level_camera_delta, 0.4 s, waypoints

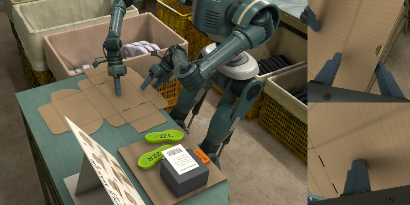R -135 950 1258, 11 88 -47, -36 47 80, 0. L -6 957 1304, -59 80 -14, 61 55 57, 60. Base. Camera 966, 1 62 78, 100 -2 0

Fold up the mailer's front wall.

R499514502502500500501 L480469490502502497500 B500500500
